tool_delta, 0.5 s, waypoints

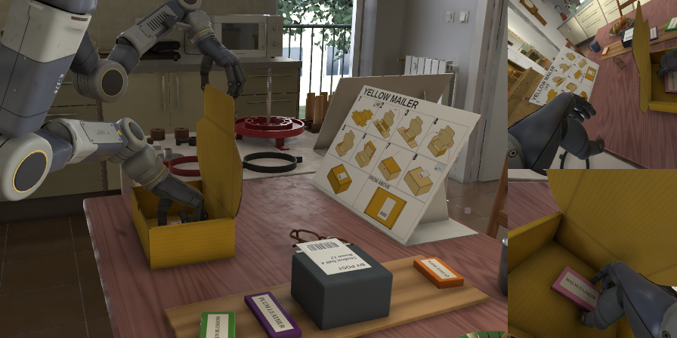R -136 450 1005, 0 100 0, 95 0 32, 38, tips 15 11 124, 15 83 125, 6 44 74, -10 40 66, -22 39 59. L -83 215 1312, -3 100 2, -88 -3 47, 47, tips 15 -16 124, 21 -78 125, 4 -78 125, -13 -78 122, -28 -80 110. Base. Camera 1219, 0 30 96, 100 -1 0

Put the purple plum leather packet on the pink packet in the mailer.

R488497428500500500501t500500500i500499500m500500500r500500500l500500500 L500500500500500500500t500500500i500500500m500500500r500500500l500500500 B501500500
